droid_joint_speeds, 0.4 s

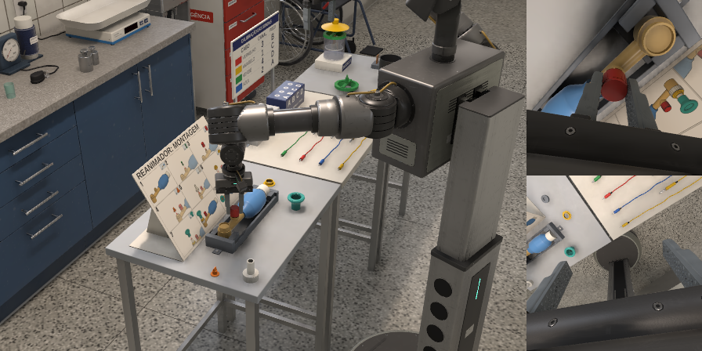R joints 137 -10 -143 51 -84 72 131, 587 -103 530, 0 0 -100, 0 -100 0, 110. L joints 91 55 -118 105 -63 -6 -81, 455 410 86, 0 0 -100, 62 78 0, 28. Torso joints 865. Camera -876 1585 1265, 61 -60 -51, -70 -72 0

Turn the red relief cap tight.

[0.00, 0.00, 0.01, 0.00, 0.00, -0.01, 0.00, 0.00, 0.08, -0.03, -0.14, 0.02, 0.08, 0.02, -2.19, 0.79, 0.001]
